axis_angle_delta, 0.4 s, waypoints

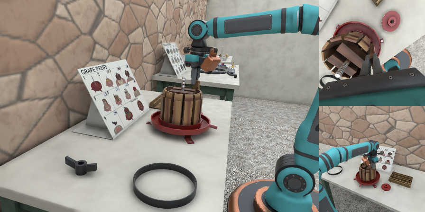R 514 -121 208, 0 0 -100, -59 -81 0, 8. Base. Camera 465 961 418, 18 -94 -30, -98 -20 5

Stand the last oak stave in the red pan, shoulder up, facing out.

position: 0.5 0.6 -3.3; gripper: 0.0
base: 0.0 0.0 0.0
